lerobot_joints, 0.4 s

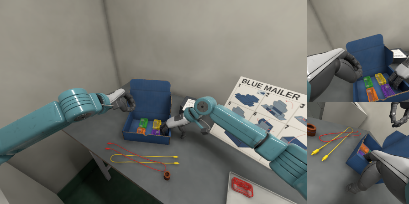R joints 64 29 -57 83 79 -68 -40, 541 -95 817, 1 -1 -100, 19 98 -1, 73, tips 15 3 124, 21 91 125, 4 91 125. L joints 67 43 -56 121 36 -66 79, 555 85 980, 21 -50 -84, -97 -4 -22, 1, tips 17 -45 118, 21 -57 122, 4 -64 123. Torso joints 245. Base. Head 0 38. Camera 176 0 1312, 78 0 -62, 0 -100 0
{"right_j1.pos": 63.8, "right_j2.pos": 29.5, "right_j3.pos": -57.3, "right_j4.pos": 83.2, "right_j5.pos": 79.3, "right_j6.pos": -67.7, "right_j7.pos": -40.1, "right_grip.pos": 76, "right_thumb_x.pos": 15.1, "right_thumb_y.pos": 2.8, "right_thumb_z.pos": 124.3, "right_index_x.pos": 20.9, "right_index_y.pos": 90.6, "right_index_z.pos": 125.3, "right_middle_x.pos": 3.9, "right_middle_y.pos": 91.3, "right_middle_z.pos": 125.0, "left_j1.pos": 67.1, "left_j2.pos": 42.5, "left_j3.pos": -56.4, "left_j4.pos": 120.8, "left_j5.pos": 35.6, "left_j6.pos": -66.0, "left_j7.pos": 79.0, "left_grip.pos": 1, "left_thumb_x.pos": 17.0, "left_thumb_y.pos": -44.8, "left_thumb_z.pos": 117.9, "left_index_x.pos": 20.6, "left_index_y.pos": -57.2, "left_index_z.pos": 121.5, "left_middle_x.pos": 4.1, "left_middle_y.pos": -64.4, "left_middle_z.pos": 122.6, "t1.pos": 245.5, "forward.pos": 0.0, "left.pos": 0.0, "turn_left.pos": 0.0, "pan.pos": 0.0, "tilt.pos": 38.5}

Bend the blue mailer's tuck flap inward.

{"right_j1.pos": 64.2, "right_j2.pos": 27.8, "right_j3.pos": -59.3, "right_j4.pos": 80.3, "right_j5.pos": 77.6, "right_j6.pos": -68.9, "right_j7.pos": -39.7, "right_grip.pos": 86, "right_thumb_x.pos": 15.2, "right_thumb_y.pos": 3.2, "right_thumb_z.pos": 124.3, "right_index_x.pos": 21.9, "right_index_y.pos": 89.7, "right_index_z.pos": 125.3, "right_middle_x.pos": 0.9, "right_middle_y.pos": 110.4, "right_middle_z.pos": 126.0, "left_j1.pos": 84.1, "left_j2.pos": 32.0, "left_j3.pos": -58.8, "left_j4.pos": 108.5, "left_j5.pos": 50.5, "left_j6.pos": -83.4, "left_j7.pos": 67.1, "left_grip.pos": 30, "left_thumb_x.pos": 15.0, "left_thumb_y.pos": -24.8, "left_thumb_z.pos": 124.9, "left_index_x.pos": 20.6, "left_index_y.pos": -69.2, "left_index_z.pos": 125.5, "left_middle_x.pos": 4.1, "left_middle_y.pos": -68.4, "left_middle_z.pos": 125.6, "t1.pos": 244.4, "forward.pos": -0.1, "left.pos": 0.1, "turn_left.pos": 0.0, "pan.pos": 0.0, "tilt.pos": 38.5}
